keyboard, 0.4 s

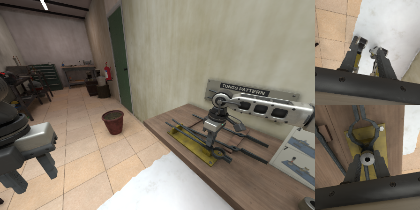R 242 352 365, 0 100 0, -77 0 -64, 27. L -271 251 145, 0 100 0, 81 0 59, 40. Base. Camera 1254, 0 42 91, 100 0 0

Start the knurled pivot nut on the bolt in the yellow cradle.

R> f6 x26
